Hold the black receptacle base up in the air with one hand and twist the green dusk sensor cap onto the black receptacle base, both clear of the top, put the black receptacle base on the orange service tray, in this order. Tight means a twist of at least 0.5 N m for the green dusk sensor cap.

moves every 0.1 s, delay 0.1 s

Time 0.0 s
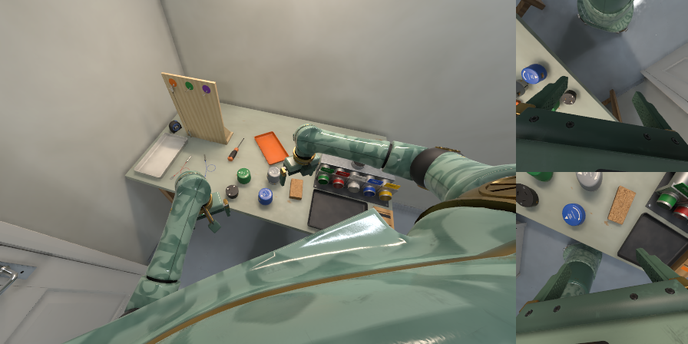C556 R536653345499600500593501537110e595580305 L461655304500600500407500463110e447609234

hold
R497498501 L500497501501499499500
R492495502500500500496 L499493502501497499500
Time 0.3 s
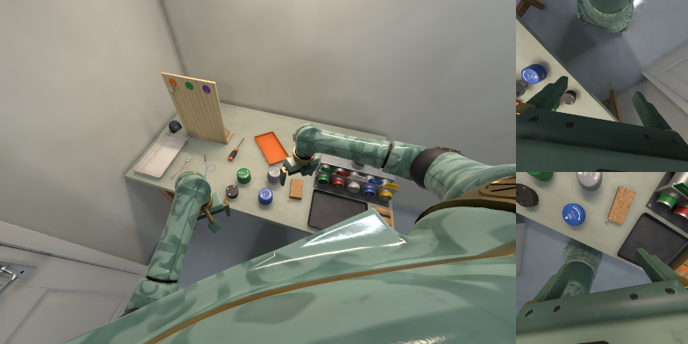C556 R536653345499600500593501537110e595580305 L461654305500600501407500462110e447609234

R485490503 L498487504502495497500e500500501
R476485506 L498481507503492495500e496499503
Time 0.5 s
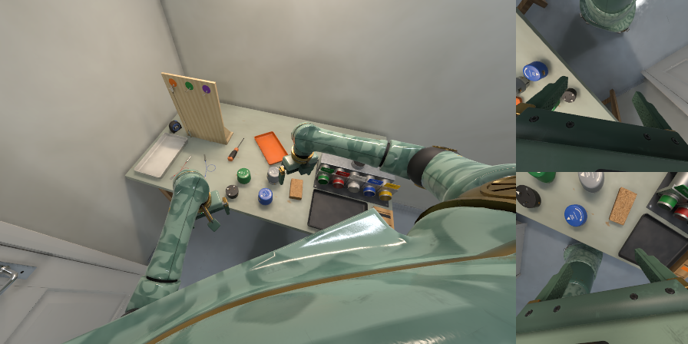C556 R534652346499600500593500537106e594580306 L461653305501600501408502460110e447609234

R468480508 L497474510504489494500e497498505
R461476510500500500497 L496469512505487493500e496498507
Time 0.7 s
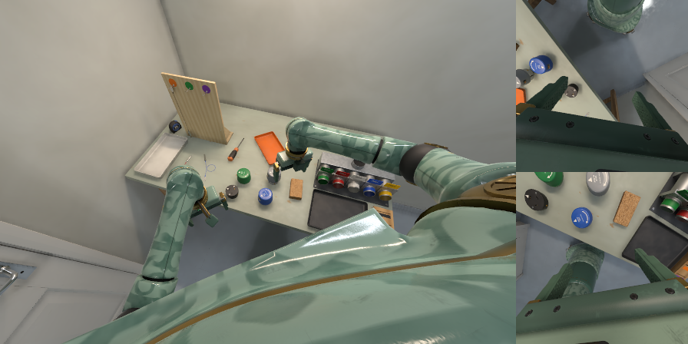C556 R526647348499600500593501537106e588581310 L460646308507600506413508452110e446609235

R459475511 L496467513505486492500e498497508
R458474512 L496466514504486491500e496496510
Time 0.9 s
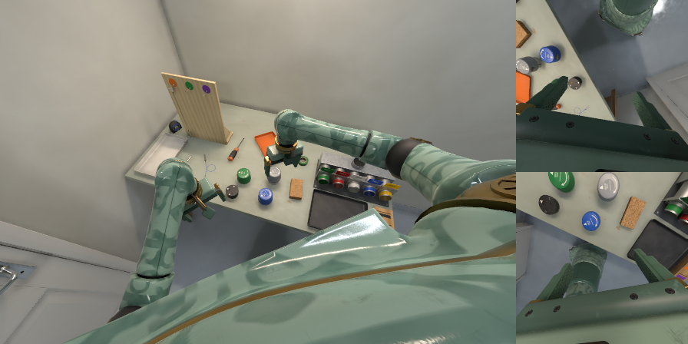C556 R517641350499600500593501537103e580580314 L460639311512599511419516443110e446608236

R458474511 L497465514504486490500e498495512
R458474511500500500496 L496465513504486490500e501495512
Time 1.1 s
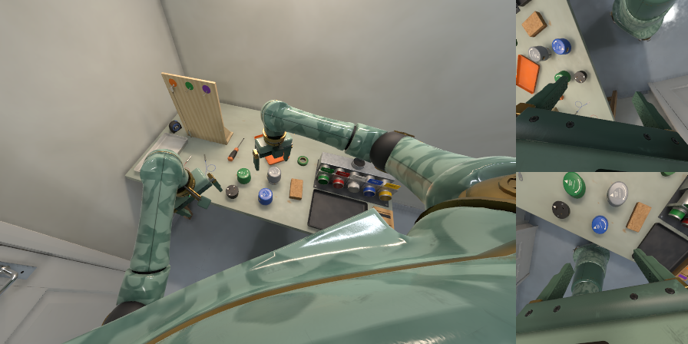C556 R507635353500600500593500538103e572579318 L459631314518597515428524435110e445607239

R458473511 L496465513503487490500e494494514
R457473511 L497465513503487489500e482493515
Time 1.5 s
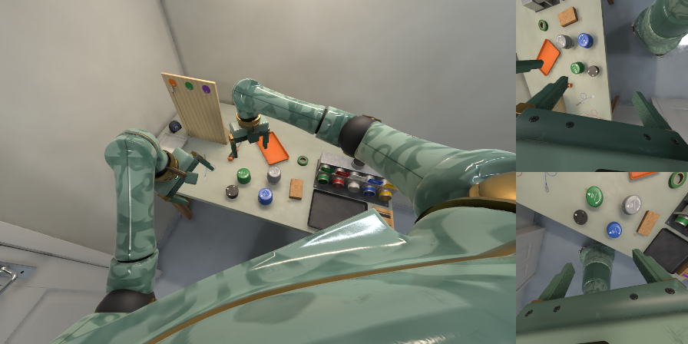C556 R488623358500600500593500537099e553573323 L457615320529592525448537423110e438604245

R462475510 L496467512502488489500e469488513
R466478509 L497470510501490490500e473488511
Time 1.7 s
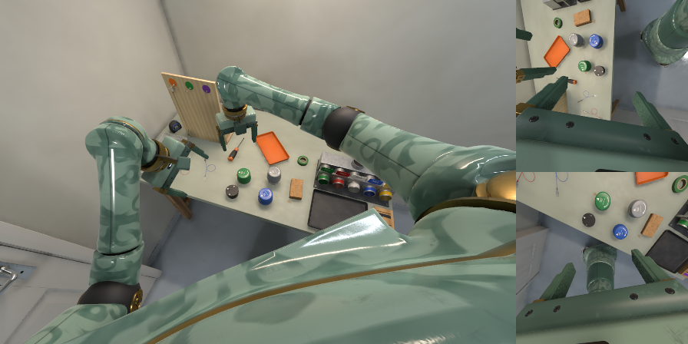C556 R480618360500600499593500538096e543568325 L456608323534589529458542419110e431602248

R472482508 L498475508501491491500e481490509
R477485506501500500496 L499480507501493493500e491493507
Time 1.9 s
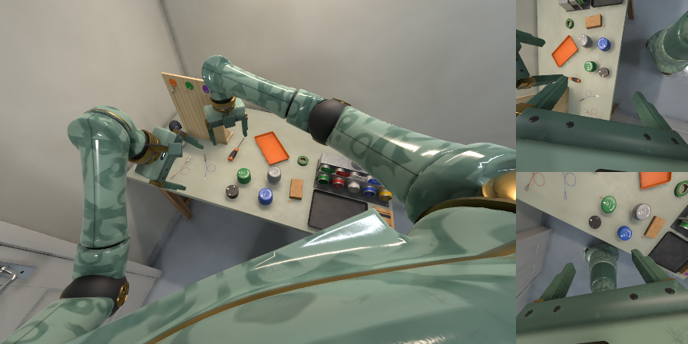C556 R473614362500600499593500538096e535564324 L456602325538587532467545417110e427599250

R484489504 L499485505500495495500
R489492503 L499490504500497496500
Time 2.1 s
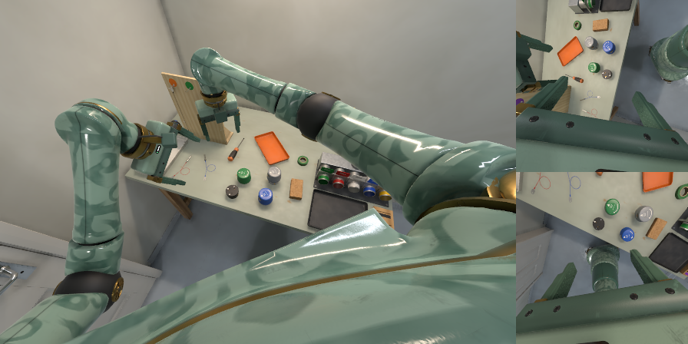C556 R469611363501600499593500538092e530561324 L455599326540585534473546416110e426598252

R494496502 L500495502
hold
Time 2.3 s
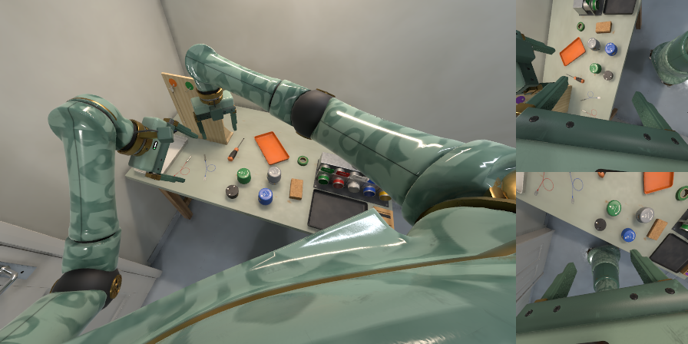C556 R467610363500600500593500538092e528560324 L455597327541584534474547415110e425598252

hold
hold
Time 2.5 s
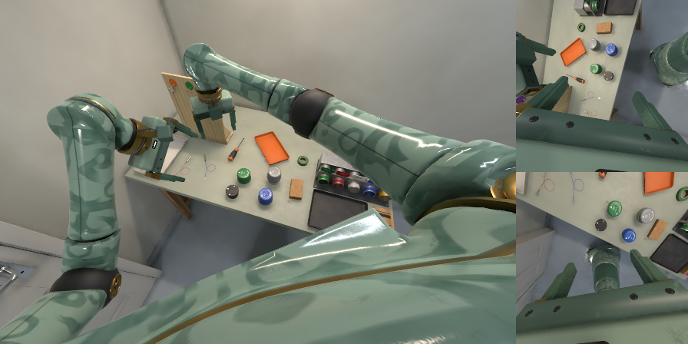C556 R467610363500600500593500538092e528560324 L455597327541584534474547416110e425598252

hold
hold
R500501499 L500501499e494501499
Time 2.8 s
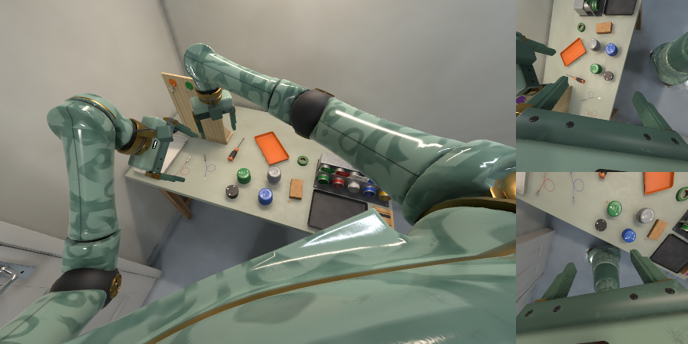C556 R468610363500600500593500538092e528560324 L455597327541584534474547416110e425598252

R500505499e501506500 L500505499e484501498
R500509500e500510500 L500508500e479503498
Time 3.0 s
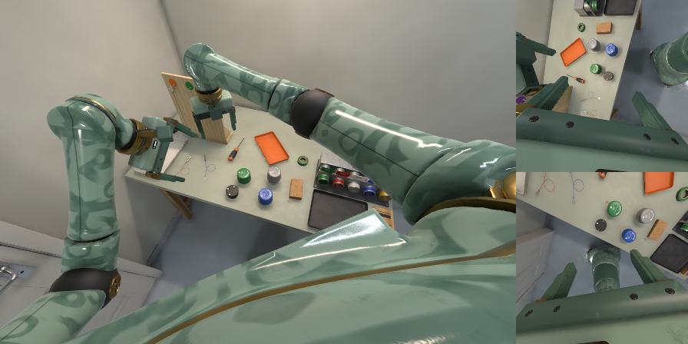C556 R467610363500600500593500538092e528561324 L455597326541584534474547416110e422597252

R500512500e500514500 L500512500e480505499
R500515500e501517500 L500515500e481509499
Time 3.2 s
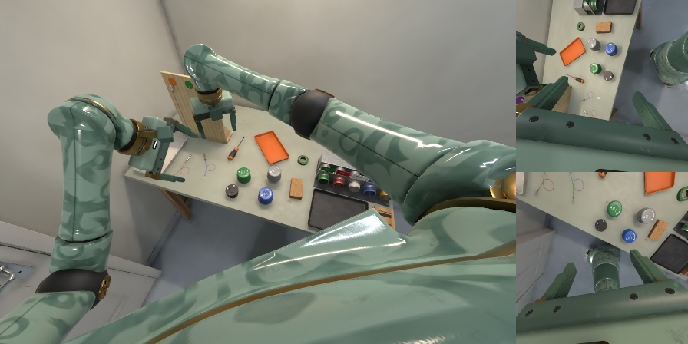C556 R468611363500600500593500538092e528561324 L455598327541585534474547416110e418596252

R501517500e501520501 L500518499e482511499
R501520500e500522500 L500520499e483513498
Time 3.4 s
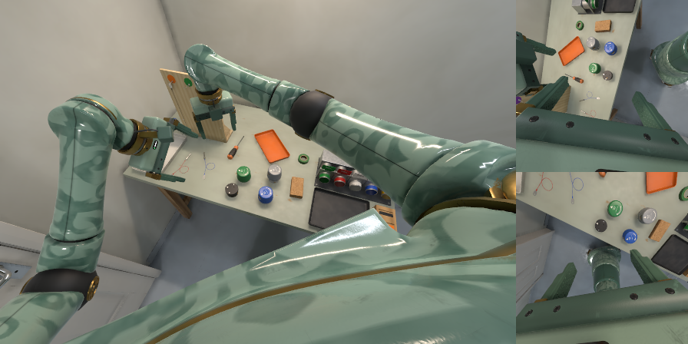C556 R468611363500600500593500538092e528561323 L455598327541585534474547416110e416594251

R500524499e500523500 L500523499e485514497
R499525499e500523500 L500525500e487515497
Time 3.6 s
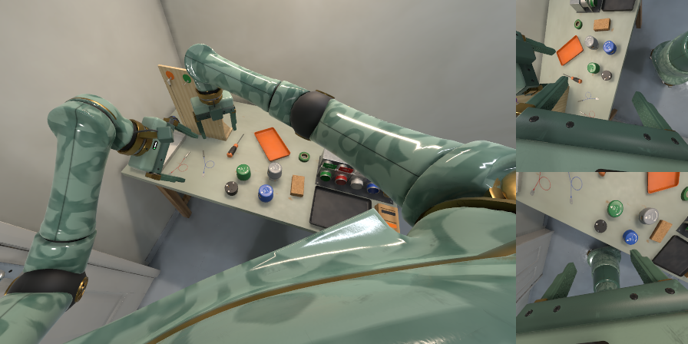C556 R468611363500600500593500538092e528562323 L455598326541585534474547416110e410593251

R500523500e500523500 L500523500e489516498
R500520500e501522501 L500520499e491516500
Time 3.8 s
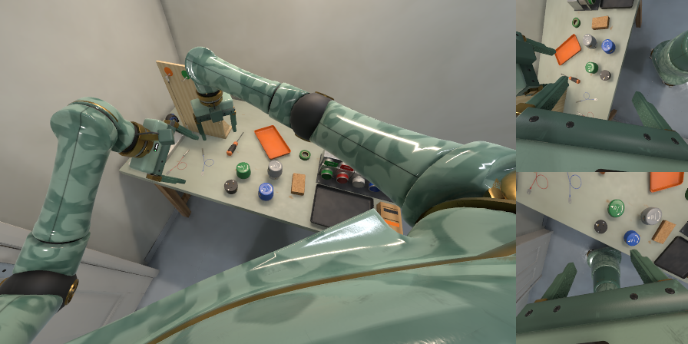C556 R468612363500600500593500538092e528563323 L455599326541585534474547416110e408592250

R500520500e501522501 L501520499e491516500
R500520500e501522501 L501521500e491516500
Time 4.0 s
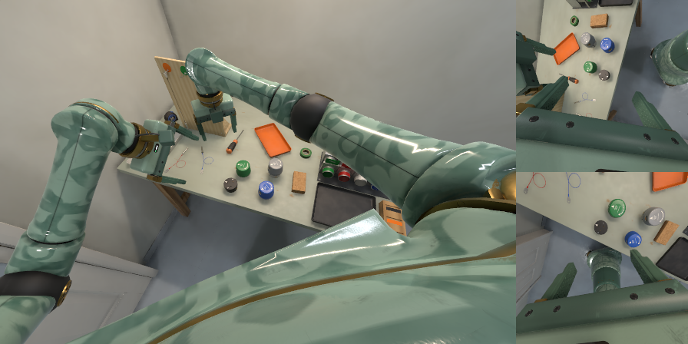C556 R468612362500600500593500538092e529563323 L456599326541584534474547416110e406591250

R500520499e501522501 L500520500e492516500
R500519499e501521502 L500519499e493516501
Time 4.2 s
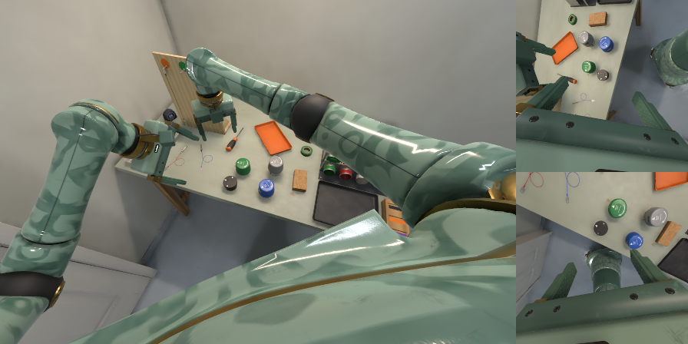C556 R468612362500600500593500538092e529563323 L456599326541584534474547416110e405590250

R500520500e501522502 L500519499e493516501
R501521500e501523502 L500521500e493517501
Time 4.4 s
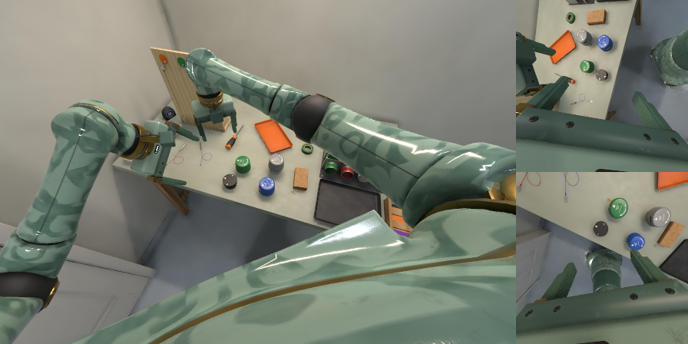C556 R468612362500600500593500538092e529564323 L456599325541584535474547416110e403589250

R500522499e501523502 L500522500e493517500
R500521499e501522502 L500521500e493516501
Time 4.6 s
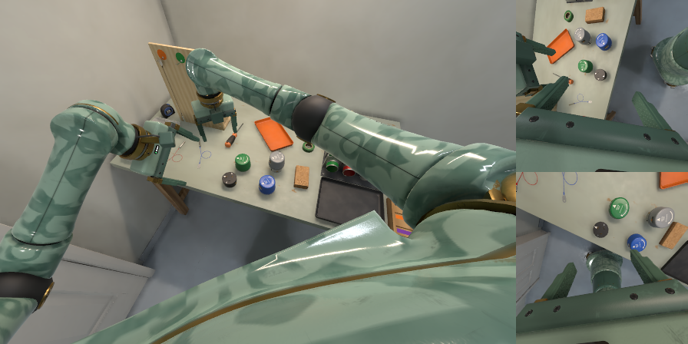C556 R469612361500600500593500538092e530564323 L456599325541584534474547416110e402588249

R500519500e501521502 L501519499e494516501
R500518500e501521502 L500518499e494516501
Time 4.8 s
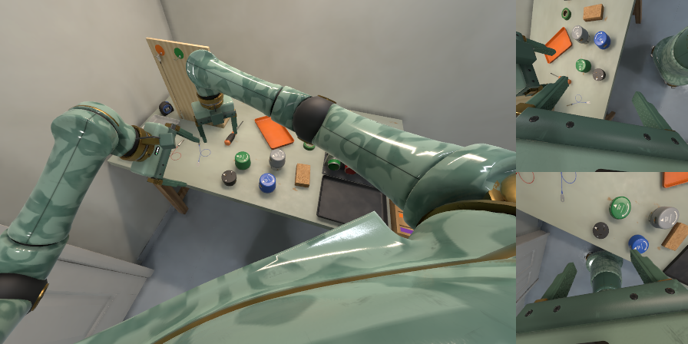C556 R469612361500600500593500538092e530564323 L456599324541584534474547416110e401587249

R500518499e501521503 L500518499e494516502
R500520499e502522503 L500520500e494517502
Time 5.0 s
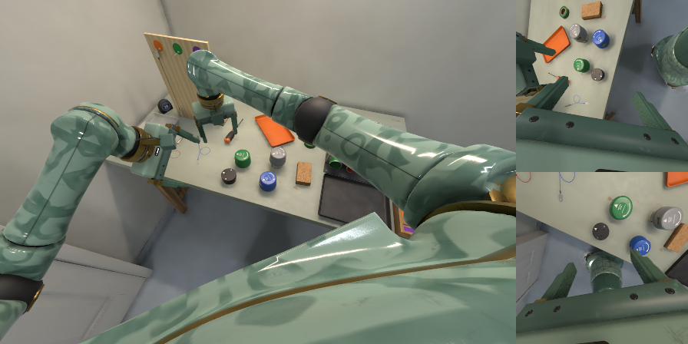C556 R469612360500600500593500538092e531565323 L456599323541584534474547416110e400586249

R501521500e502522503 L500520500e494517502
R501520500e502521503 L501519500e494516502
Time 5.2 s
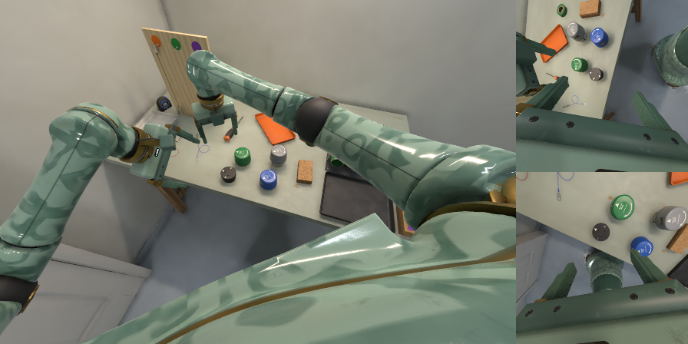C556 R469612359500600500593500538092e531564322 L457599323541584535474547416110e399585248

R500518500e501520503 L501519499e494516502
R500520500e501521503 L500520499e494517501
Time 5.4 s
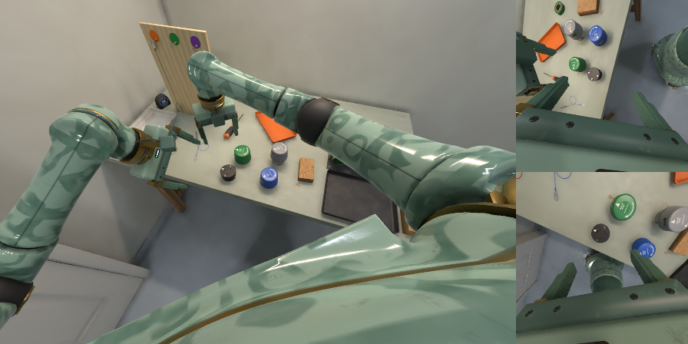C556 R470612358500600500593500538092e532565322 L457599322541584535474547416110e398585248

R500520499e502521504 L500520500e494517502
R500518499e502521504 L500518500e494516503
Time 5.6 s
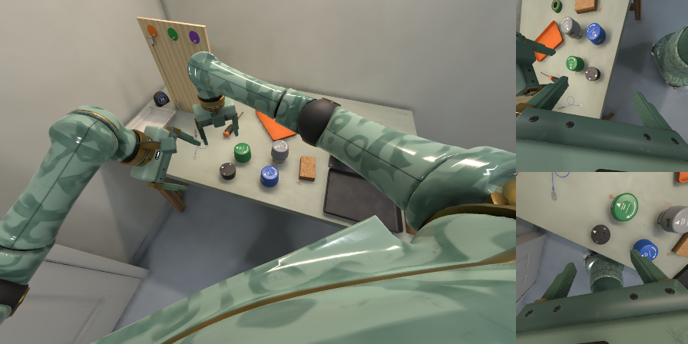C556 R470613358500600500593500538092e533566322 L458600321541584535474547416110e397584247

R500519500e502521504 L500519500e494516502
R501521500e502521504 L500520499e494517502
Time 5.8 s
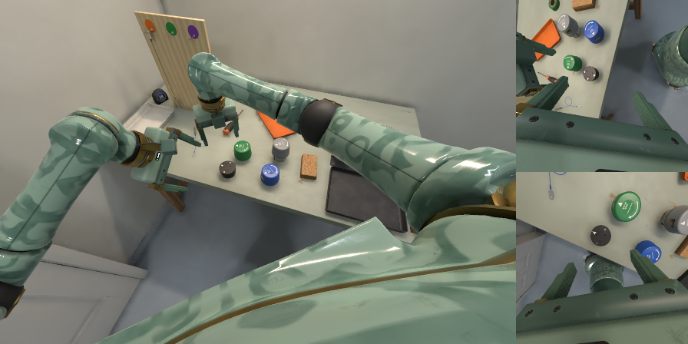C556 R470612357500600500593500538092e534566322 L458599320541584535474547416110e396583247

R500519499e502521505 L500519499e494517503
R500519500e502522505 L500520500e494517503
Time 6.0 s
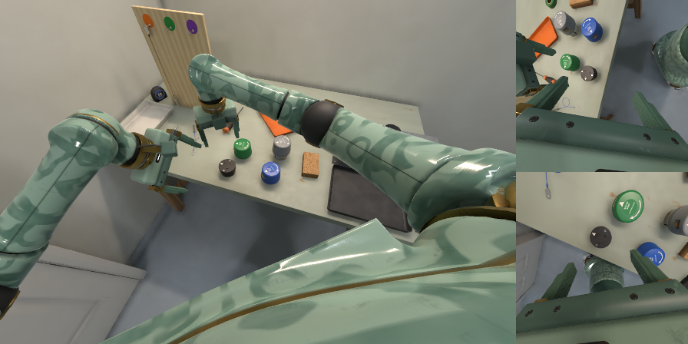C556 R471613356500600500593500538092e535566322 L458599319541584535474547416110e395583246

R500520500e502521505 L500520500e494517503
R500520499e503520506 L500520499e494516503
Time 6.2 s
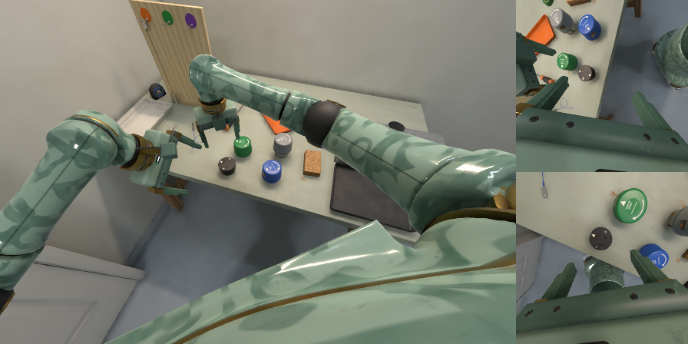C556 R471612354500600500593500538092e536566322 L459599318541584535474547416110e394582246

R500519499e503520506 L501519499e493516504
R501518500e503520506 L501518500e493516504
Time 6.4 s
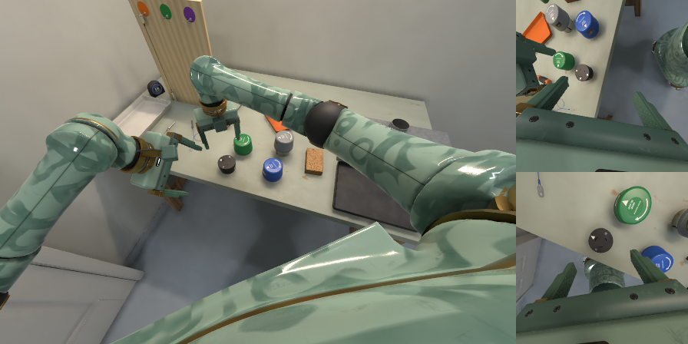C556 R472612353500600500593500538092e537566322 L459599316541584535474547416110e393581245

R501519500e503520506 L500519500e493516504
R500519500e503520507 L500519500e493515504
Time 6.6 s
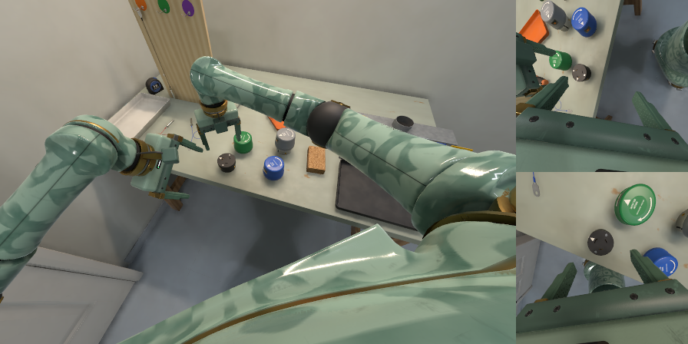C556 R472612352500600500593500538092e538565322 L460599315541584535474547416110e393579245

R500519499e503519508 L500519499e493515504
R500517499e504517508 L500517499e492514505
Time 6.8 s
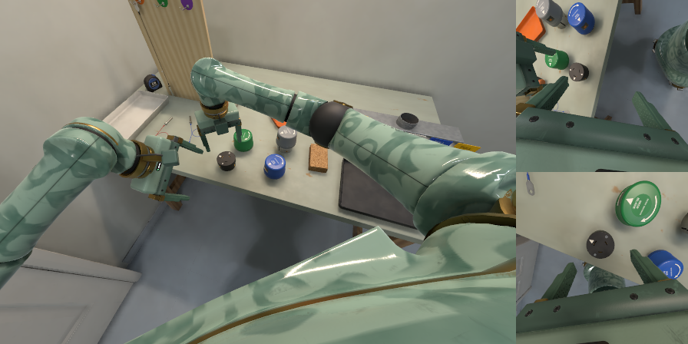C556 R473612350500600500593500538092e540566322 L461599313541584535474547416110e391579244

R500514499e503515509 L500514499e492512506
R500510500e503511508 L501510499e493508506
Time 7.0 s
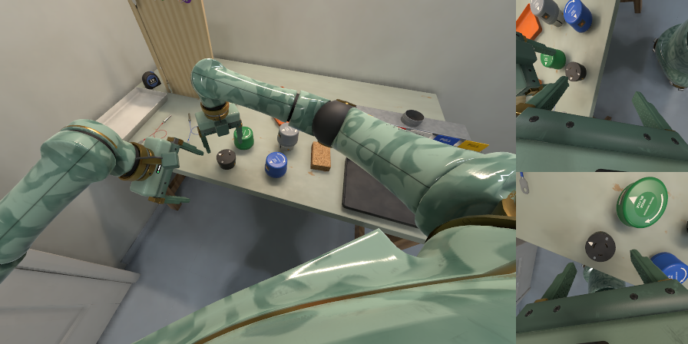C556 R474611348500600500593500538092e541565323 L461598312541584535474547416110e390577244

R501507500e503506506 L501507499e494503504
Re502501504 L500504499e495499502
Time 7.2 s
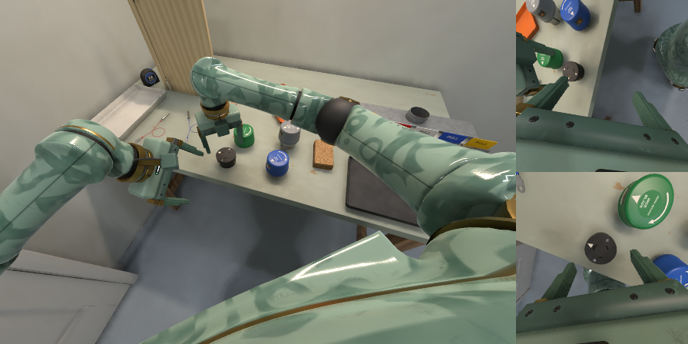C556 R474610347500600500593500538092e543563323 L462597310541584535474547416110e389574243

L500501499e497497500
hold
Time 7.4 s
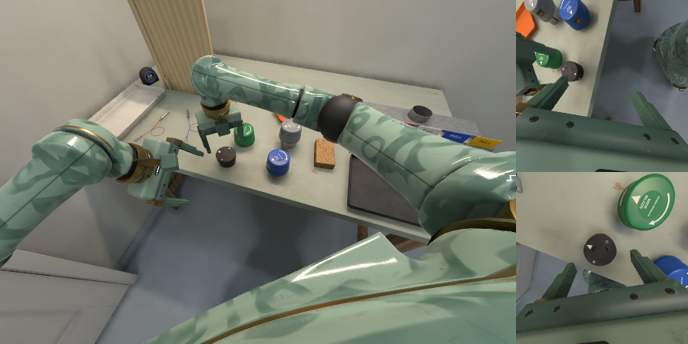C556 R474609347500600500593500538092e543562323 L462596310541584535474547416110e389573243

hold
hold
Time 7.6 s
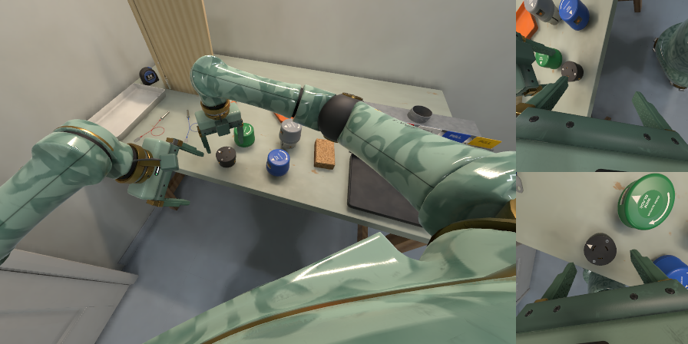C556 R474609347500600500593500538092e543562323 L462597310541584535474547416110e389573244

hold
R499504499 L500499501500498498500
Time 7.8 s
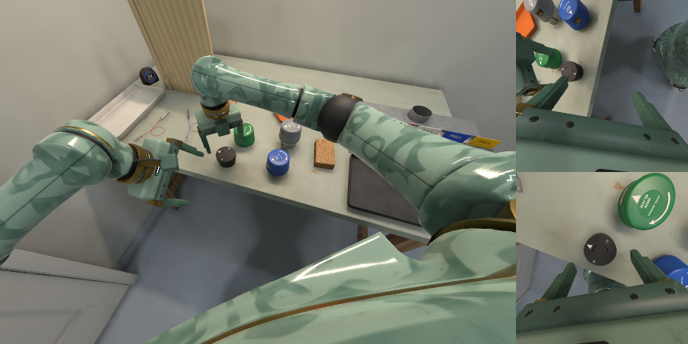C556 R474610347500600500593500538092e543562323 L462597310541584535474547416110e389573243

R498509499 L499499503500496496497
R498516500 L498499506500494494500
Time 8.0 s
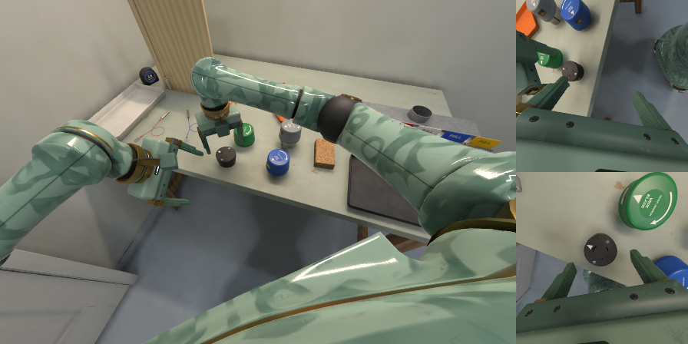C556 R474611347500600500593500538092e542563323 L462596311542584535477548415110e389573243

R498522500 L498498509500493492500
R499522500 L497497511500491489500
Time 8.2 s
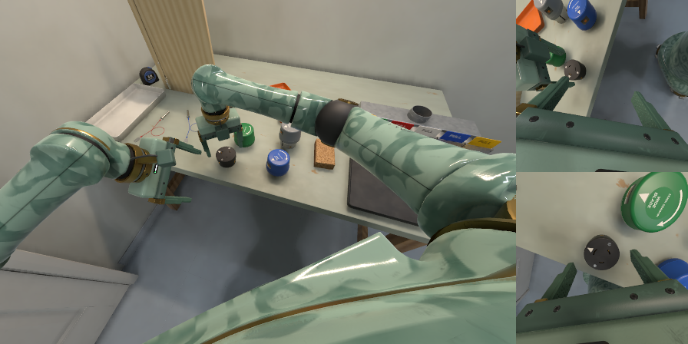C556 R473616347500600500593500538092e541566321 L461596313545581538486549414107e389575241

R500518499 L496498512500489487496
R500512499501500501500 L495497513500489486500
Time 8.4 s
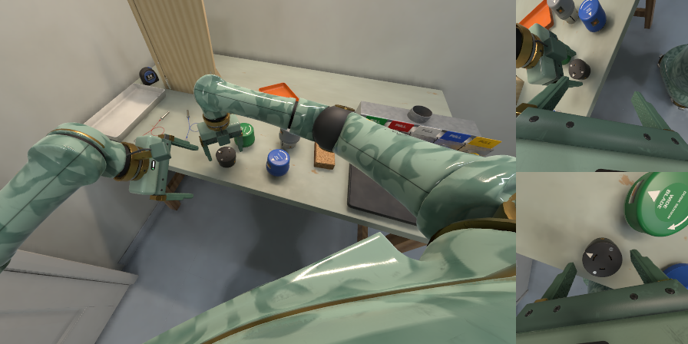C556 R473621347500600500593500538092e541568320 L460596315550576542498549413103e389577239

R500508499500499501460 L495497513499489486500
R500504500500500500460 L496496513499489486500
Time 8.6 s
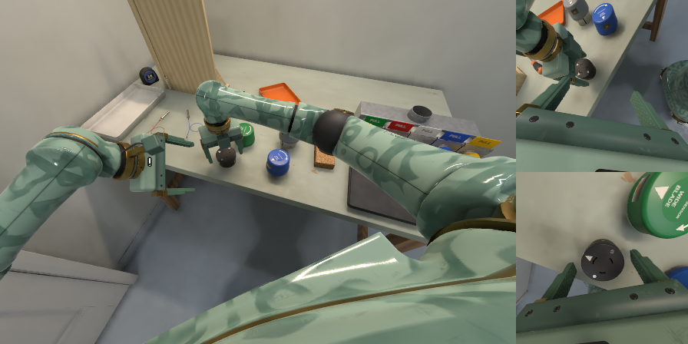C556 R473623347500600500592500538090e541569320 L459595319554571546510548413103e389579237

R500501500500500500460 L496496513498490485497
R501500500500500500460 L496496513498491485500
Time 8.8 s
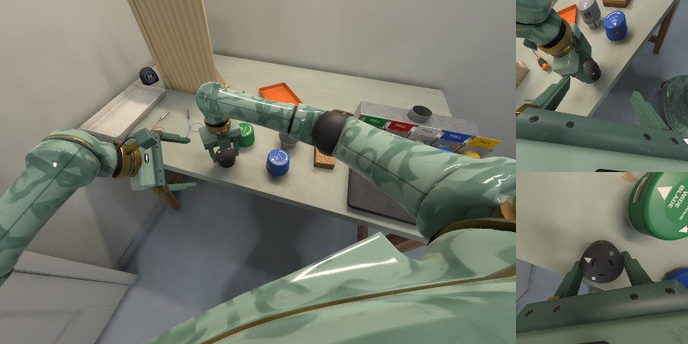C556 R473623347500600500592500538065e541569320 L458594322558565549523545413100e390580235

R501499500500500500490 L496497513498491485500
R501495500500500500490 L496497512498491484500
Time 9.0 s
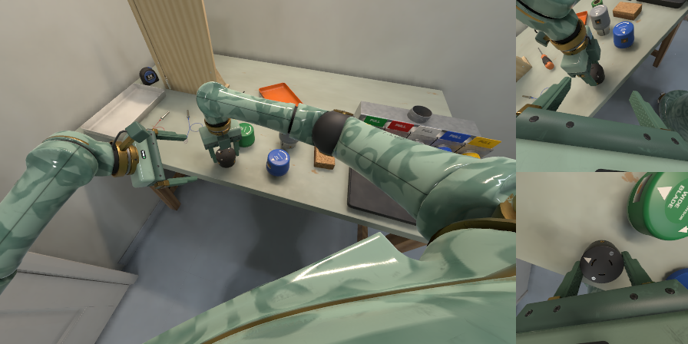C556 R473623347500600500593500538065e541569320 L457593325562559552534540415100e391582234

R500488499500500501490 L496496512498491484497
R499478499499499503500 L496496512497492484500
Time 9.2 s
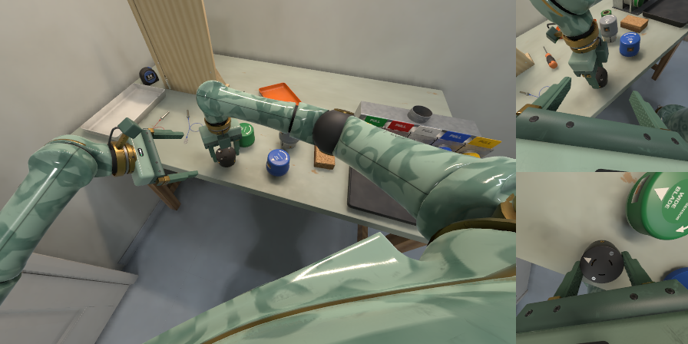C556 R473620347499600500592501538065e542568320 L456593327565552555544533417097e392584233

R498469499496498504500 L496496513497493484500
R496462499494496506500 L495496513497494484500
